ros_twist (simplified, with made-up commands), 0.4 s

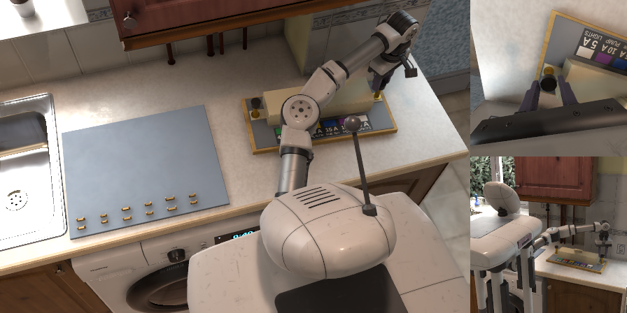R 708 -473 95, 0 -1 -100, -37 93 -1, 35. Base. Camera -58 200 1252, 49 -14 -86, -30 -95 -1

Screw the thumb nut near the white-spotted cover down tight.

twist: {linear: {x: -0.001, y: 0.000, z: 0.000}, angular: {x: 0.01, y: 0.00, z: 2.10}}
gripper: {position: 0.035}
cmd_vel: {linear: {x: 0.000, y: 0.000}, angular: {z: 0.000}}
